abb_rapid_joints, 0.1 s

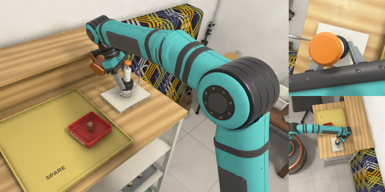R joints 22 21 84 -14 100 -32, 695 -319 877, -48 -7 -87, -18 98 3, 54. Camera 312 295 1438, 32 -68 -65, -86 -50 10
MoveAbsJ [22.4,21.2,84.1,-14.3,99.8,-32.4], vmax, fine, tool0;
g_MoveTo 54.0;

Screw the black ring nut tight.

MoveAbsJ [25.4,22.9,81.6,-5.3,104.1,-11.4], vmax, fine, tool0;
g_MoveTo 44.1;
